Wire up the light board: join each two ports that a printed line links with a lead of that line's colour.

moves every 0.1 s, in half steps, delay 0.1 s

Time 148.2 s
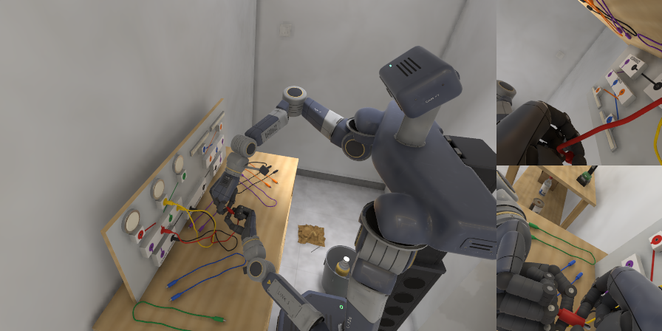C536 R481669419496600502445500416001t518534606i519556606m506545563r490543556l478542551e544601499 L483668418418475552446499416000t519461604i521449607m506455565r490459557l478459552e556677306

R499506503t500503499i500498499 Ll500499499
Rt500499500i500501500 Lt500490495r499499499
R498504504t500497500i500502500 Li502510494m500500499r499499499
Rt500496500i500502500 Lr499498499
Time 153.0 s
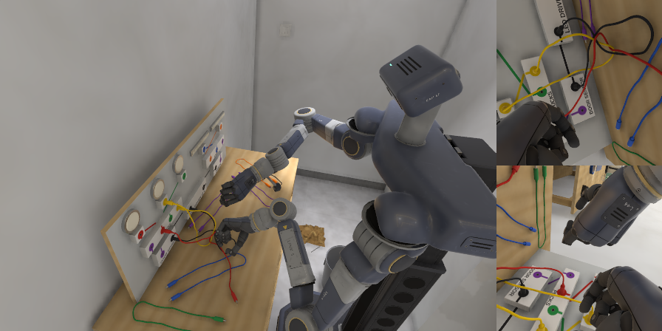C536 R476660427409538514484500401011t518528606i518566607m506543574r490540566l478539560e568637512 L481678382450559437570485430012t518472607i518434608m506456574r490460566l479461559e539679332

R493506500505476553500 L510514476524452488500
R493506500502476552500 L510514476525452490500
R494506499500478546500 L511514473527454493500
R494506499500482539500 L511516473528454495500
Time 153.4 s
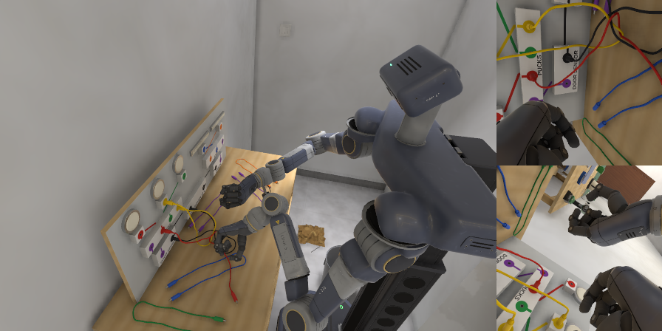C536 R474660427400500498502500400011t518528606i518566607m506543574r490540566l478539560e584661503 L484682377479575437590488457012t518472607i518434608m506456574r490460566l479461559e539680336

R496504498499486527500 L511516473528454498500
R498502497498492518500 L511516473529454499500
R501498497500496510500 L512516472528454502500
R502498499499498503500 L514516471527454503500
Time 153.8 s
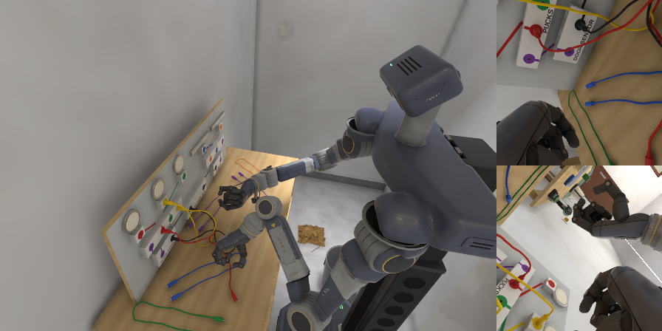C536 R473660426402482490511500401011t518528606i518566607m506543574r490540566l478539560e587669496 L486685372498586449598493484012t518472607i518434608m506456574r490460566l479461559e543682337

L514516471526456506500
L515516473527456508500
L515520473524458510500
L514524475522462511500
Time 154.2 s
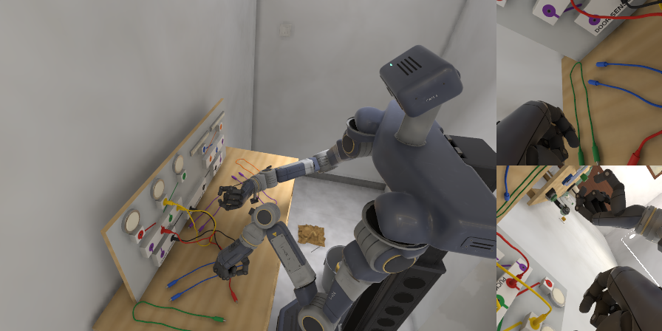C536 R473660426403481489512500401011t518528606i518566607m506543574r490540566l478539560e587669496 L489689367509595470598496517012t518472607i518434608m506456574r490460566l479461559e550685338

L513532481517470510500
L511538485513476508500
L508542490509484506500
L503540493505492504500
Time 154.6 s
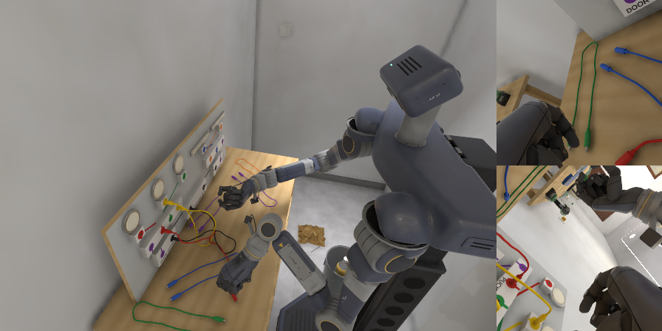C536 R473660426403481489512500401011t518528606i518566607m506543574r490540566l478539560e587669496 L492698363507599487591499542012t518472607i518434608m506456574r490460566l479461559e566688339

L502530496
L502522499
L502512499
hold
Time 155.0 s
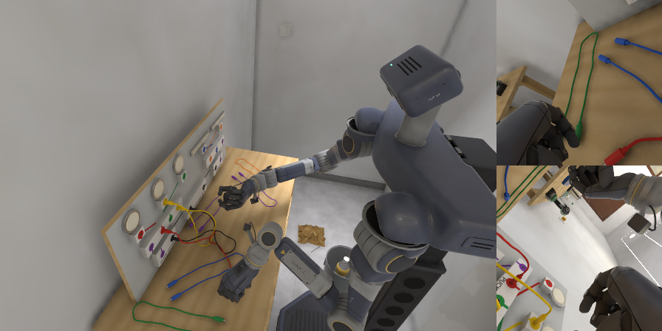C536 R473660426402481489511500401011t518528606i518566607m506543574r490540566l478539560e587669496 L492704363506599488590500543012t518472607i518434608m506456574r490460566l479461559e570688340

hold
L501506502498498501500
L499516503
L498528504500496500500
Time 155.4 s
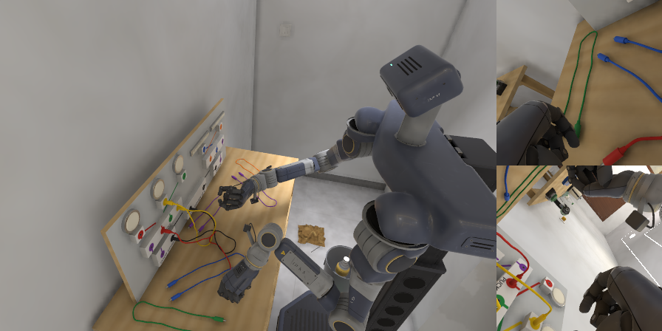C536 R473660426402481489511500401011t518528606i518566607m506543574r490540566l478539560e587669496 L492705363506599487590500544012t518472607i518434608m506456574r490460566l479461559e571688340

L498534504500496500500
L499540503
L502540499
L502536499500498500500
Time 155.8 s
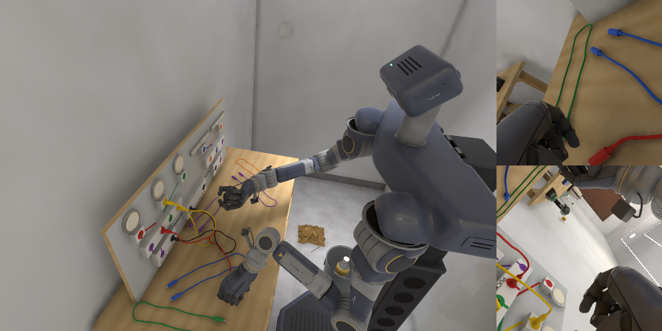C536 R473660426402481489511500401011t518528606i518566607m506543574r490540566l478539560e587669496 L491713364506599487589500546012t518472607i518434608m506456574r490460566l479461559e574689341

L502528499t500496500i500504500
L502518499t500495500i500505500
L502508499i500505500
L502504499i501505500
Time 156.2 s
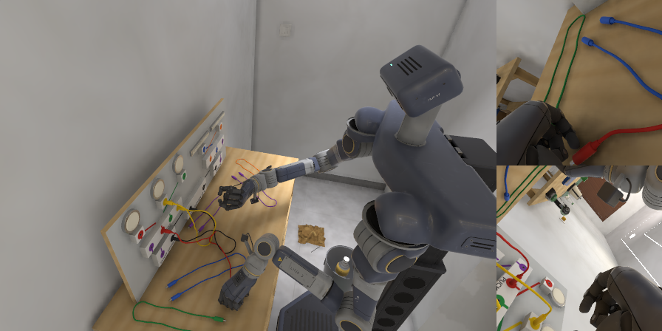C536 R473660426402481489511500401011t518528606i518566607m506543574r490540566l478539560e587669496 L491719364507599487589500546008t518469607i518437608m506456574r490460566l479461559e576688341

Lt500498500i501505501
hold
Lt500501499i499500500
Lt500498498i500503498m500500499r500500499l500500499
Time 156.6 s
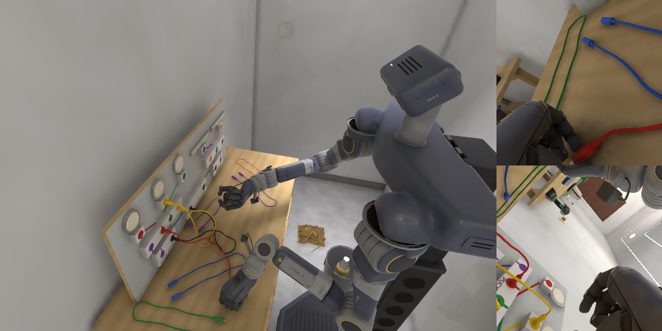C536 R473660426402481489511500401011t518528606i518566607m506543574r490540566l478539560e587669496 L491719363506599487588501547003t518467607i519442608m506456574r490460566l479461559e576688341

L504502499t501493496i501506496m500500497r500500497l500500497
L504496499t501490495i502509495l501500497
L503486501500502500500m500500497r500500497
L500474500500504500500t501491496i502509496m500500497r500500497l501499498
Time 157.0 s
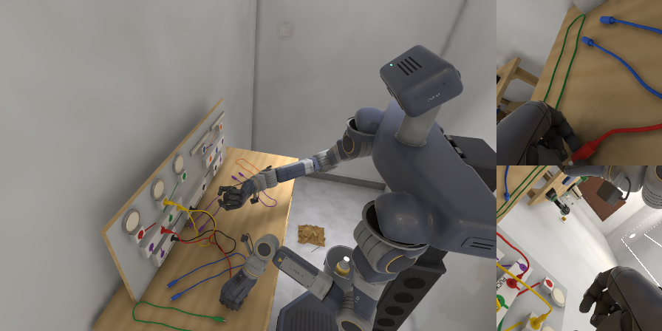C536 R473660426402481489511500401011t518528606i518566607m506543574r490540566l478539560e587669496 L491718364507599487589500546001t518465605i519443606m506456571r490460563l479461557e576689341

L498464501500508500500t501494498i501506498m500500497l500500498
L495456503500518500500t500498499i500504499m500500497r500500497l500500498
L493452507503526501500t500497499m500500497l500500498
L488450511503536501500m500500497r500499497l500499498
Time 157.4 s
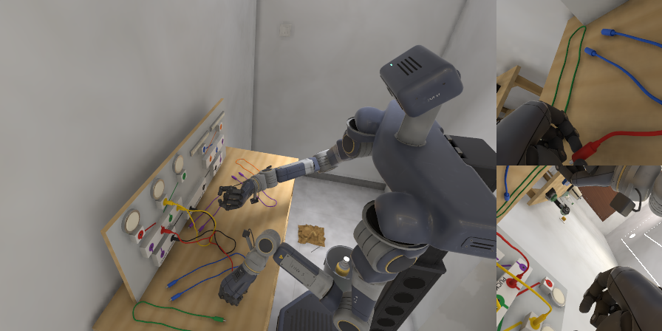C536 R473660426402481489511500401011t518528606i518566607m506543574r490540566l478539560e587669496 L491712364506599487592500540001t518465606i519443607m506456568r490460560l479461555e574689340

L486454515503544501500m500500497l500499498
L484458516503550501500
L483460517503554501500m500499498r500499498l500499499
L481460515503556501500e468498486
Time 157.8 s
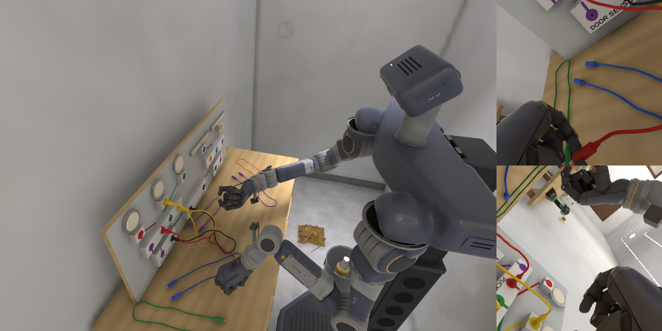C536 R473660426402481489511500401011t518528606i518566607m506543574r490540566l478539560e587669496 L487701368501599488600500504001t518466606i519443607m506456564r490459558l478459552e570688340

L483460514503556501500
L483460514502554499500r499499499l500499499
R502498496 L483460517503554498500
R504500488 L483460517503556498500
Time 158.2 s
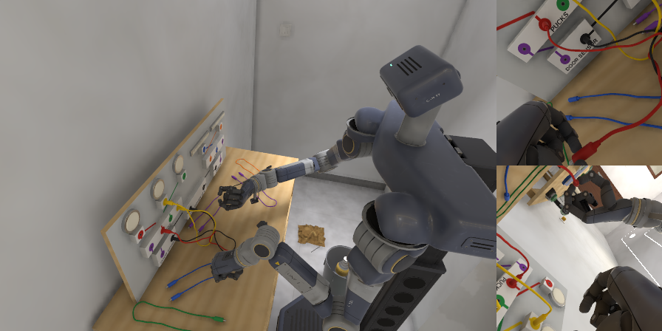C536 R473660426402481489511500401011t518528606i518566607m506543574r490540566l478539560e587669496 L482692372496599490593499463002t518466606i519443607m506455563r490458556l478458551e559687335

R505502475 L484460516504556499500r500499500
R508502455 L481462515503554498500
R510504434 L481462515503554498500t501495498i501505497
R513506410 L483460517503556498500t501497499i501504498
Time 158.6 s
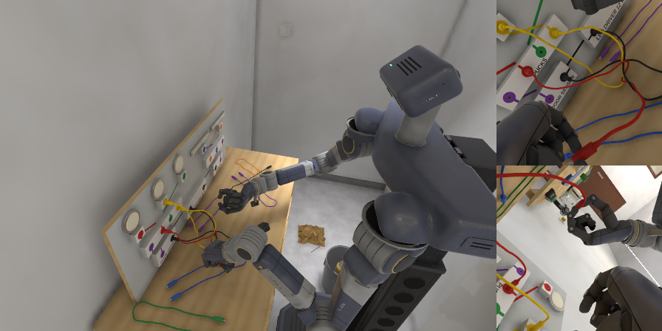C536 R474661419402481489511500401011t518528606i518566607m506543574r490540566l478539560e585673492 L478684375494600493570499429002t518466606i519443607m506455563r490457556l478458551e545682329

R516508396 L483460517503556498500t501496498
R517508391 L484460516502552499500i500504498
R515508392 L486462515502550499500i500505497
R515506406 L488468514501542497500t500496498i500504498m500500499
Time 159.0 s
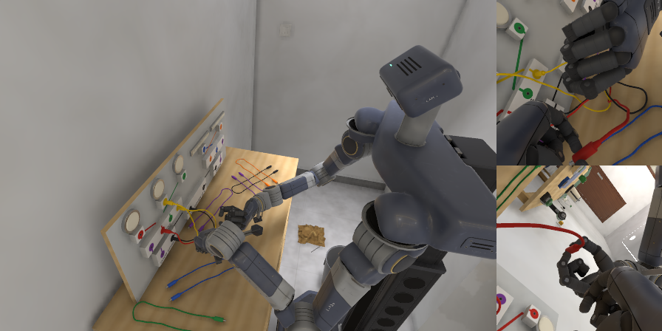C536 R476662397402481489511500401011t518528606i518566607m506543574r490540566l478539560e581681477 L473675379494600497536499407002t518466606i519443607m506455563r490457556l478458551e531673326

R513504428 L489476512501534497500
R509504450 L494482509502524499500
R507502468 L497488507502514499500
R505500487
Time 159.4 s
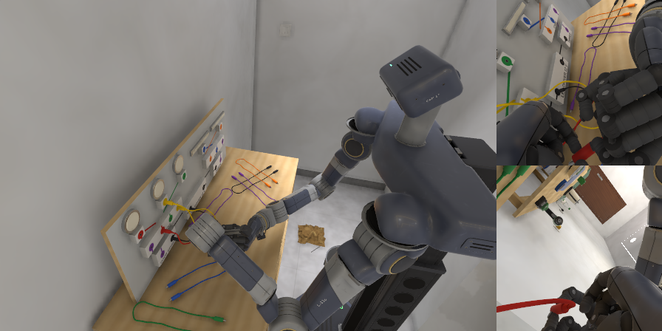C536 R478664382402481489511500401011t518528606i518566607m506543574r490540566l478539560e580684467 L471671381495600499513500401002t518466606i519443607m506455562r490457556l478458551e524668326

L503498501500502500500
hold
R503498501
hold
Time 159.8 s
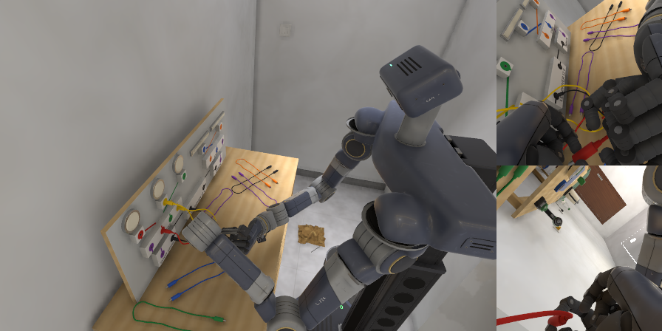C536 R478664381402481489511500401011t518528606i518566607m506543574r490540566l478539560e580684466 L471670381495600499512500401002t518466606i519443607m506455562r490457556l478458551e524668326

R501502502499498506500
R498508501498496508500
R496510501499494513500
R494510502497494514500
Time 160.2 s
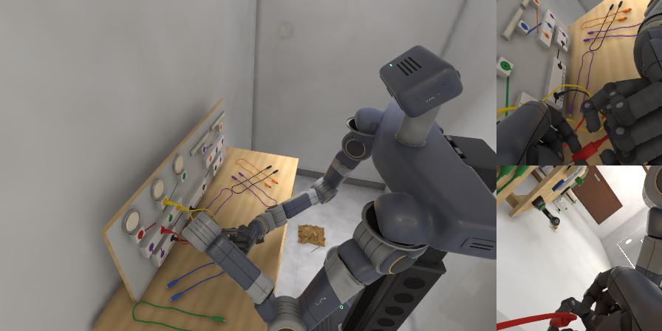C536 R478665381404477487513500401011t518528606i518566607m506543574r490540566l478539560e581685465 L471670381495600499512500401002t518466606i519443607m506455562r490457556l478458551e524668326

R493512500497494514500
R491510501499496513500
R490506500498498508500
R490502500499498506500t500504500i500496501
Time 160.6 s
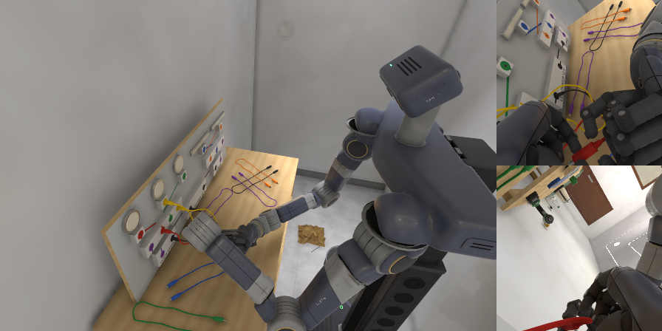C536 R476667381407467484517500401011t518528606i518566607m506543574r490540566l478539560e582686461 L471670381495600499512500401002t518466606i519443607m506455562r490457556l478458551e524668326

R493498500t500505500
R496498501i500495500
R498498501i501494500
R500498500t500497500
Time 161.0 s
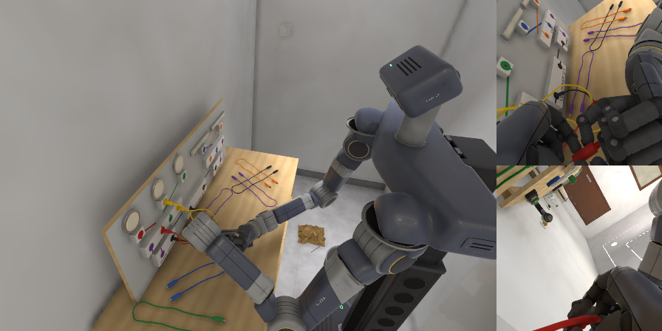C536 R474667381408466483518500402005t518532607i518561608m506543574r490540566l478539560e580686460 L471670381495600499512500401002t518466606i519443607m506455562r490457556l478458551e524668326

R500498500i501495500
Ri500494500
Ri500497500
Rt501505498i501496497m500500499r500500499l501500499
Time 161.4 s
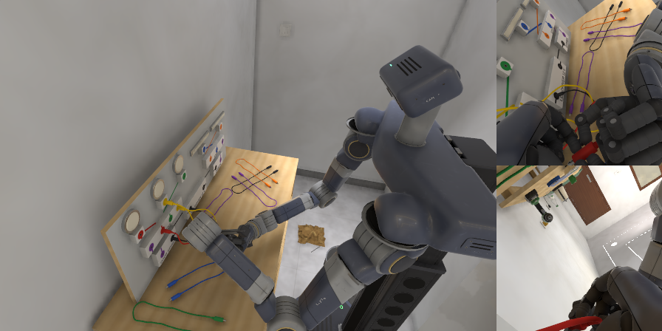C536 R473667381408466483518500402005t517530607i519555609m506543574r490540566l478539560e580686460 L471670381495600499512500401002t518466606i519443607m506455562r490457556l478458551e524668326

Rt501510496i502492494m500500497r500500497l501500497
Rt501513494i502489492
Ri502489493m500500497r500500497l501500497
Rt501511495i502487493m500500497r500500497l501501497
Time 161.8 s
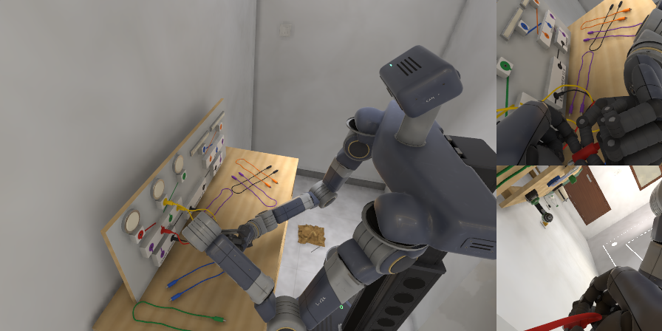C536 R473667381408466483518500402001t518534606i520556608m506543571r490540563l479539557e580686460 L471670381495600499512500401002t518466606i519443607m506455562r490457556l478458551e524668326

Ri501487492m500500497
Rt501512494m500500497r500500497l500500498
R504498502498500501500i503486492m500500497r500500497l500500498 Lt499497499
R505498504
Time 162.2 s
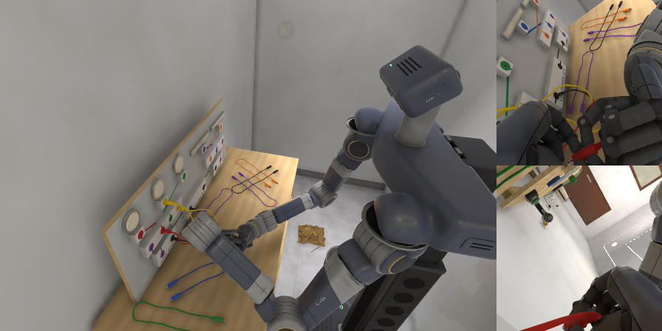C536 R473667381408466483518500402001t518534606i519556609m506543568r490540560l479540554e580686460 L471670381495600499512500401002t518466606i519443607m506455562r490457556l478458551e524668326

Rm500500497r500501498l500501498
Lt500496499i501506497
Lt500495498i501507496
Rm500501498r499501499l500501499 Lt500494497i501508495
Lt500497499i501504498
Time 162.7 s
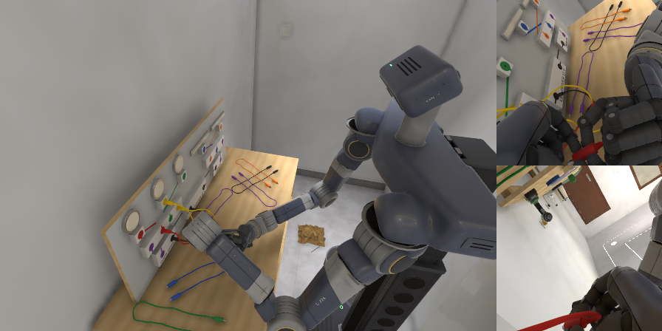C536 R474667381408465483518500402001t518534606i518556609m506544564r490541557l479541552e580686460 L471670382495600499512500401001t518465606i519443607m506455562r490457556l478458551e524668326

L500498500t500501500i500500501
Rm500501499r500501499 Lt500502500i500498500
L500498500t500503501i500497500
L499494498t500504501i500496499
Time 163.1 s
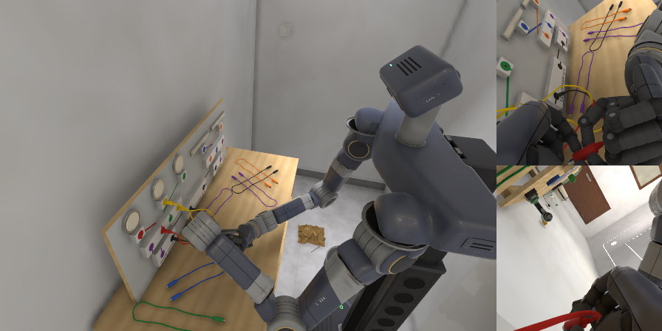C536 R473667381408465483518500402001t518534606i518556609m506545563r490542556l478541551e580686460 L471670381495600499512500401004t518467606i518441608m506455562r490457556l478458551e523667326

L499488498t500508500i499491500m500501503r500501502l500501501
L497478499t499506500m500501507r500500504l501502505e485484493
L496468501m500501509r500501504l500501503
L493468500t500498500i500501500r500503504l501502506
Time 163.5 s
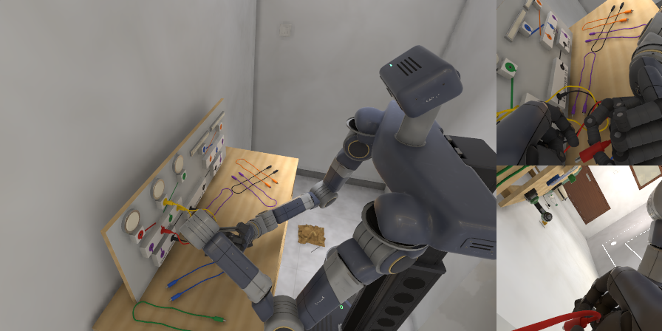C536 R474667381408465483518500402001t518534606i518556609m506545562r490542556l478541551e580686460 L470667381495600499512500401015t517474606i518433608m506456567r490457559l478460554e522666326

L494476499m500500505r500502504
R499496498502502499500 L495480489500496500500r500501505
R493492497506504498500 L492478474500488500500l500500502
R483486493509508496500 L489478452500480500500m500500501
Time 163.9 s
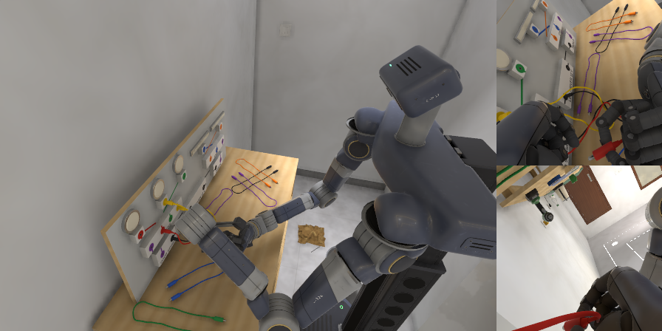C536 R473667381407466484517501401001t518534606i518556609m506545562r490542556l478541551e580686460 L468662379495600499514500401011t518472606i518434608m506457573r490460564l479461558e519662325

R469482487513514491500 L486480431500472500500r500500501
R456474482518520487500 L484486411500464500500e518494446
R444466476523526484500 L486494395500456500500e530498438
R435462472525530480500 L486498388498452501500e535506452
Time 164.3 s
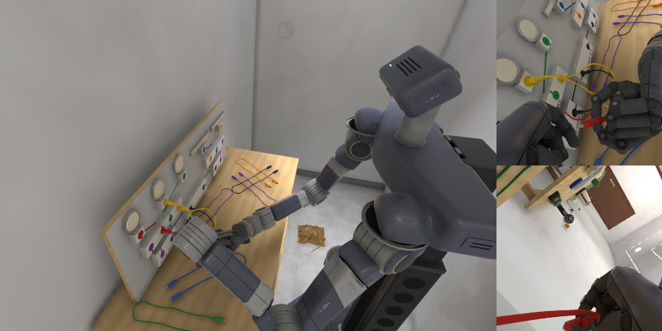C536 R464663378404474492505512401001t518534606i518556609m506545562r490542556l478541551e571683460 L464658363496600498537500407011t518471606i518434608m506457574r490460566l478461559e521661318

R430462476524532478500 L487502387498454501500e534510464
R430466483521530481500 L488502399500458500500
R432472489516524484500 L491500416500464500500
R441478495511518488500 L494500439498472501500
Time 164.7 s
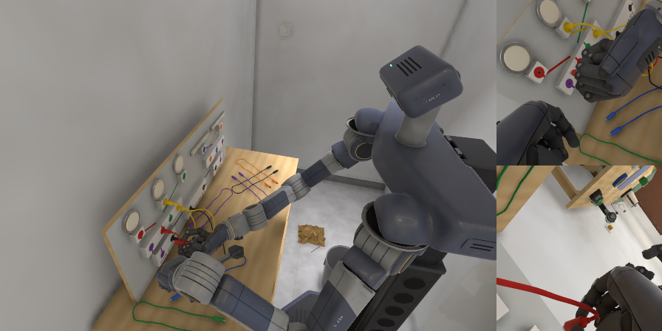C536 R447655373401489512485530406001t518534606i518556609m506545562r490542556l478541551e545669452 L461659337496600497568500426011t517471606i518434608m506457574r490460566l478461559e529663308

R452484504507510493500 L497500461498482501500
R466492507503504498500 L501498480500490500500
R479496508
R490498507 L503498501
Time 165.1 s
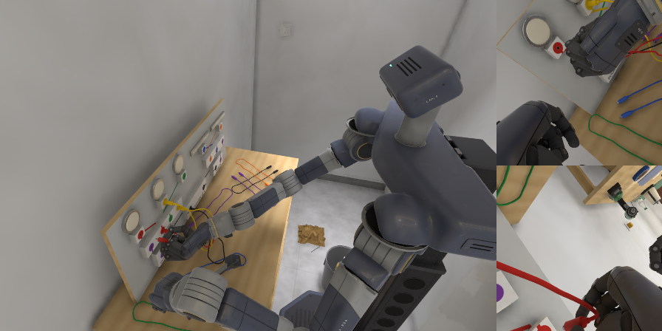C536 R438653374402492517481534408001t518534606i518556609m506545562r490542556l478541551e538662449 L460659331497600497574500433011t517471606i518434608m506457574r490460566l478461559e531663307

R498498504
hold
hold
hold
hold
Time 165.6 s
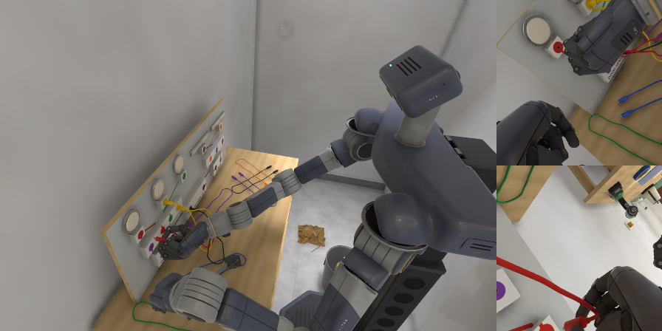C536 R437653374402492517481534408001t518534606i518556609m506545562r490542556l478541551e538662449 L460659331497600496574500433011t517471606i518434608m506457574r490460566l478461559e531663307

L503496505
hold
hold
hold
R498498501499502498500t502518490i505481487m500500501r500501500
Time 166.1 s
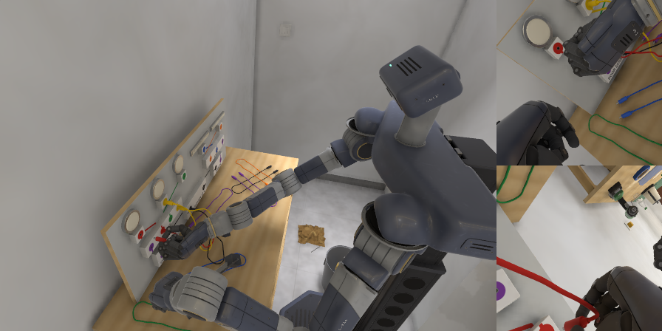C536 R438653374402492517482534408001t518534606i518556609m506545562r490542556l478541551e538662449 L460659331497600496574500433011t517471606i518434608m506457574r490460566l478461559e530663307

R492498503t502522487i505478483
R485496506t502522486i505477483
R477498509t503522486
R474496508m500500499
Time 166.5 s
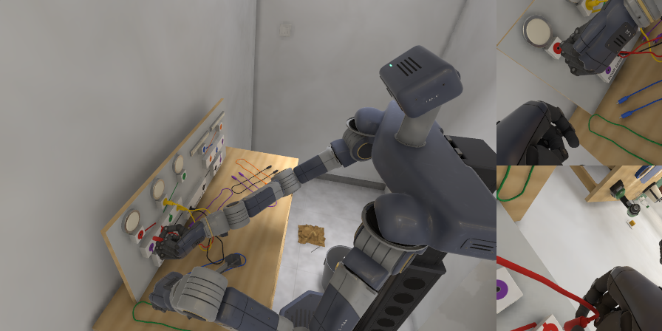C536 R435653375402493518481534408001t517534606i519556610m506545563r490543556l478541551e537661449 L460659331497600496574500433011t517471606i518434608m506457574r490460566l478461559e530663307

R477498509
R483498507
R487498506 L504498502
R489498505
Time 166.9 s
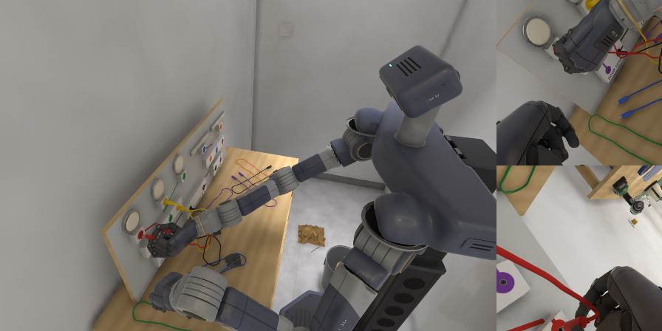C536 R429653376402493518481534408001t518534607i519555610m506545562r490543556l478541551e535658448 L460659332497600496574500433011t517471606i518434608m506457574r490460566l478461559e530663307

R489498508502500499500
R489498508
R488498511
R485500513
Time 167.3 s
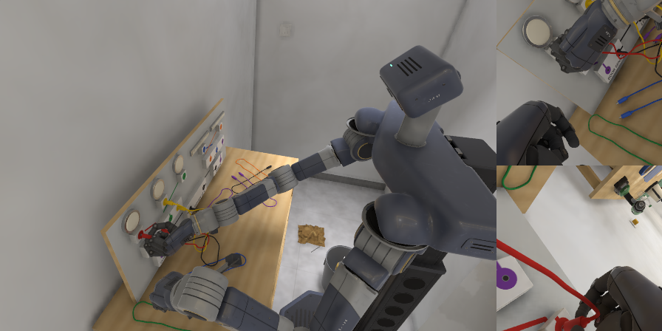C536 R427653377402493517482534408001t518534606i519556610m506545562r490543556l478541551e533656448 L461659331497600496574500433011t517471606i518434608m506457574r490460566l478461559e530663307

R481502515
R478502518
R477502519
R483500517
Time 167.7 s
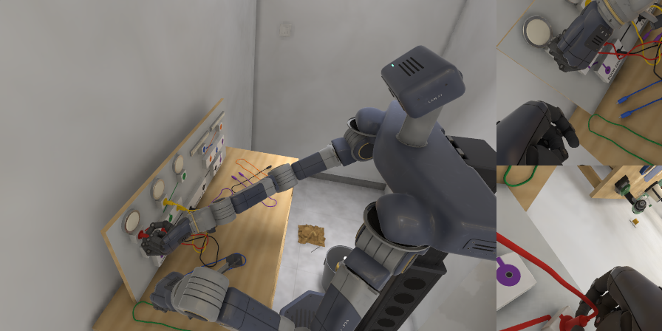C536 R425653377402493516482534408001t517534606i519556609m506545562r490543556l478541551e532654448 L461659331497600496574500433011t517471606i518434608m506457574r490460566l478461559e530663307

hold
hold
R494502512
R498502508
R503500505
